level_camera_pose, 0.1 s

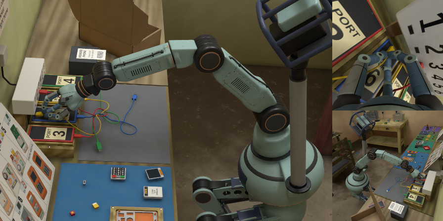R -305 1159 1452, -77 64 -6, -38 -38 84, 3, tips 0 -9 146, 8 4 145, -9 6 147. Base. Camera 1227, 6 61 79, 100 -9 0
R424790613423564494462462584003t500500500i500500500m500500500 B500500500

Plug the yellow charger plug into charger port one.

R424789613423564494462462584000t500503499i497499499m504497498
